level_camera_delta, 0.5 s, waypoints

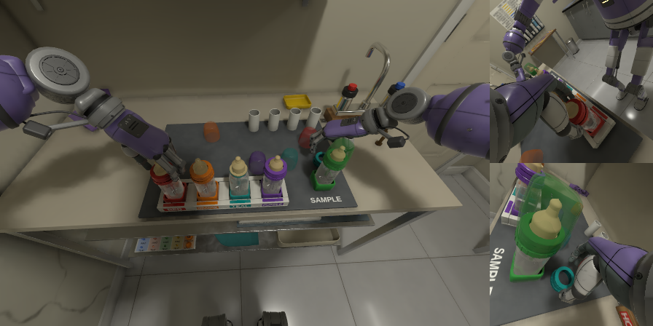R 255 431 368, 1 100 0, -88 0 48, 64, tips 15 7 124, 24 86 126, 6 87 126, -10 40 66. L -192 343 242, 1 100 4, -96 0 29, 60, tips 15 -9 124, 24 -85 125, 7 -84 125, -10 -40 66. Base. Head -3 53. Camera 489, 0 80 61, 100 0 0

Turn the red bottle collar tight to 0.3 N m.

R500499500500500500500t499499500i500500500m500500500r500500500 L501499499501427499483t500490500i499508500m500507500r500500499 B500500500
